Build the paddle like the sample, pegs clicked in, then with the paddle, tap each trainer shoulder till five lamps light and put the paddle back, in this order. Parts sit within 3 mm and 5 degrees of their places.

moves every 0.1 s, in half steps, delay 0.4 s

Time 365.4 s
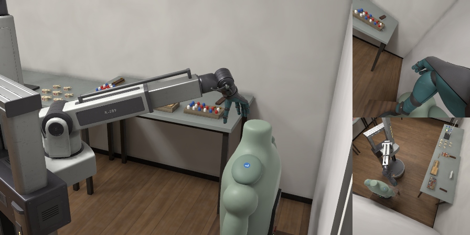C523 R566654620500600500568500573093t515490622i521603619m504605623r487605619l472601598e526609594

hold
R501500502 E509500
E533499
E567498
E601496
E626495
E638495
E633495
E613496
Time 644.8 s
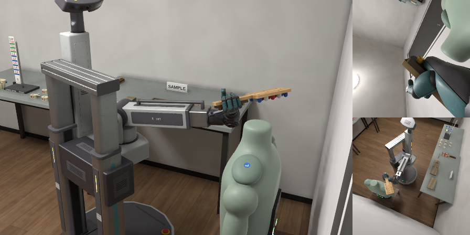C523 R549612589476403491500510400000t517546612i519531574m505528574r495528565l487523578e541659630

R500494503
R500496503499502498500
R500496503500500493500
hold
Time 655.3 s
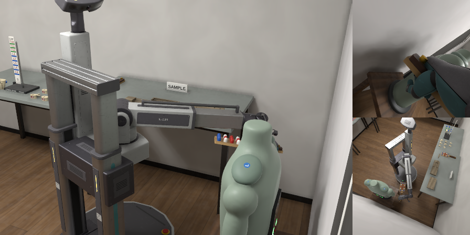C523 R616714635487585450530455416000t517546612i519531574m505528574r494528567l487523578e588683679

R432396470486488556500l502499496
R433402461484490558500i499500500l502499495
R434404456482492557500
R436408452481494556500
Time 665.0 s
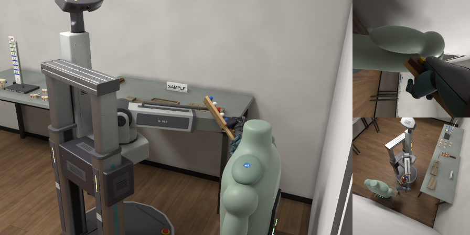C523 R571704624435546439546460421000t517547611i520532573m505528574r494528566l486521571e564686674

R614558539505500438500
R616558528506502437500t501505498i500501498
R617554513512504440500
R616550487518508443500
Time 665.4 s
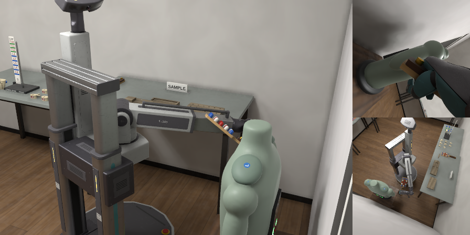C523 R591719635458569441527447419000t516546612i519531574m505528574r494528566l486522572e577693684

R611546463527508449500t500501500i501499501
R599538432535506456500i501497501l503500497
R588528410540506459500i501496501
R576514390544506462500
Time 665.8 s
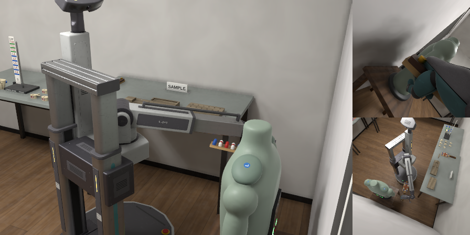C523 R616732641491584447505447415000t517548611i519532573m505528574r494527567l486522572e592699688

R563502382542506463500i499498500
R547492383537506466500t500504498l504500496
R535486394531506471500
R523482418523504477500
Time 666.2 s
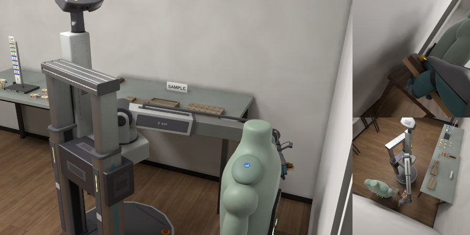C523 R639742630518592466485469406000t517547612i520531574m505528574r494527568l486521572e606700672

R514482441516502484500
R505488469i500503499
R499492488i500504499
Ri500504499
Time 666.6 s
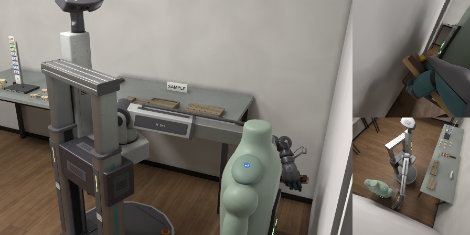C523 R651742608541591489476499403000t517546612i519530574m505528574r494528567l486522572e610695644

hold
R498496501502500506500t500501500i500499501
Ri500496501
hold
